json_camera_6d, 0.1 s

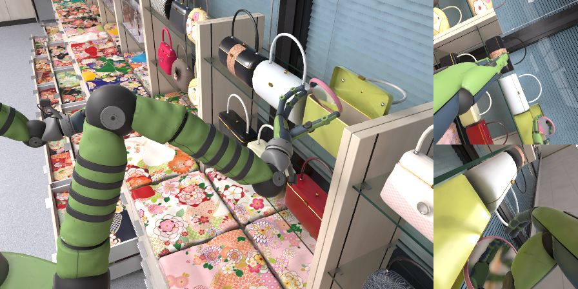R 256 -106 917, 77 -63 -2, -41 -52 75, 118, tips 15 -27 141, 23 110 144, 6 111 143. L -260 -90 1008, 94 3 -33, -30 49 -82, 31, tips 63 -122 85, 27 -162 112, 4 -174 119. Camera 1935, 0 -82 -58
{"right": {"position": [0.256, -0.106, 0.917], "rotation": [0.482, 0.574, 0.662, -0.409, -0.520, 0.749], "gripper": 0.118, "thumb": [0.015, -0.027, 0.141], "index": [0.023, 0.110, 0.144], "middle": [0.006, 0.111, 0.143]}, "left": {"position": [-0.260, -0.090, 1.008], "rotation": [-0.139, -0.869, -0.475, -0.298, 0.495, -0.816], "gripper": 0.031, "thumb": [0.063, -0.122, 0.085], "index": [0.027, -0.162, 0.112], "middle": [0.004, -0.174, 0.119]}}

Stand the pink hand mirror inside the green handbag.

{"right": {"position": [0.207, -0.090, 0.905], "rotation": [0.483, 0.573, 0.662, -0.410, -0.520, 0.749], "gripper": 0.118, "thumb": [0.015, -0.027, 0.141], "index": [0.023, 0.110, 0.144], "middle": [0.006, 0.111, 0.143]}, "left": {"position": [-0.260, -0.090, 1.008], "rotation": [-0.139, -0.869, -0.475, -0.298, 0.494, -0.817], "gripper": 0.031, "thumb": [0.063, -0.122, 0.085], "index": [0.027, -0.162, 0.112], "middle": [0.004, -0.174, 0.118]}}
